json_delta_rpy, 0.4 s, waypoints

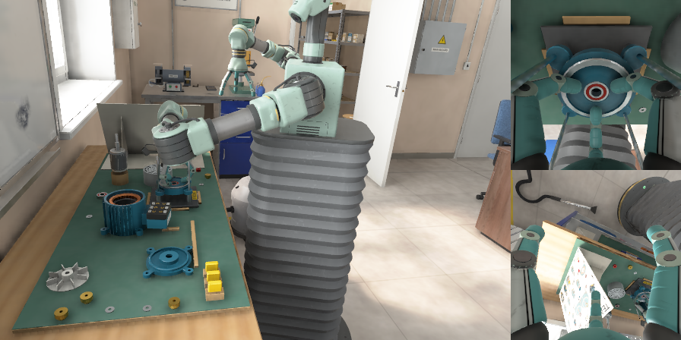R 333 -414 317, 0 0 -100, -23 97 0, 142, tips 0 -82 147, 71 41 147, -71 41 147. L 451 116 74, 0 0 -100, 75 -66 0, 44, tips 0 30 133, 26 -15 132, -26 -15 132. Base. Camera 66 1212 576, 9 -93 -36, -99 -12 6

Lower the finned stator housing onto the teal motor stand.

{"right": {"thumb": {"thumb_x": 0.0, "thumb_y": 4.0, "thumb_z": 0.0}, "index": {"index_x": -3.0, "index_y": -2.0, "index_z": 0.0}, "middle": {"middle_x": 3.0, "middle_y": -2.0, "middle_z": 0.0}}, "left": {"position": {"x": -0.6, "y": -0.2, "z": 57.2}, "rotation": {"roll": 0.0, "pitch": 0.1, "yaw": 0.0}, "thumb": {"thumb_x": 0.0, "thumb_y": -0.4, "thumb_z": -0.3}, "index": {"index_x": 0.2, "index_y": 0.0, "index_z": -0.1}, "middle": {"middle_x": -0.1, "middle_y": -0.1, "middle_z": -0.1}}}
